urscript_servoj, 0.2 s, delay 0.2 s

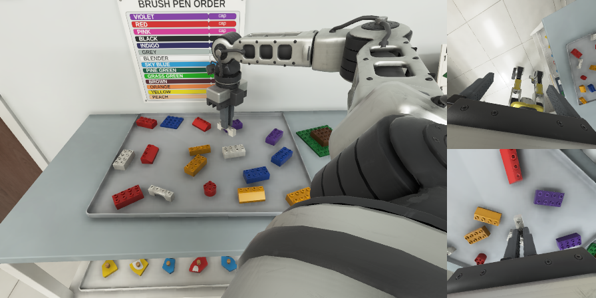R joints 109 80 -117 86 -86 82 12, 406 -505 84, 0 0 -100, -12 -99 0, 9. L joints 152 31 -121 92 -39 97 -130, 374 153 388, 0 0 -100, 0 -100 0, 110. Torso joints 342. Base. Head -53 41. Camera 91 -68 444, 46 -61 -65, -80 -60 0
servoj([1.9109, 1.3934, -2.0490, 1.5037, -1.4989, 1.4278, 0.2159]) # right
rq_move(235) # right
servoj([2.6615, 0.5418, -2.1084, 1.6111, -0.6887, 1.6955, -2.2738]) # left
rq_move(0) # left
set_torso([0.342])
set_base([0.000, 0.000, 0.0000])
set_head([-0.9280, 0.7087])

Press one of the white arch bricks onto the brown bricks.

servoj([1.9277, 1.6768, -1.9768, 1.4857, -1.6034, 1.5181, -0.5594]) # right
rq_move(254) # right
set_base([0.000, 0.000, 0.0001])
set_head([-0.9268, 0.7083])
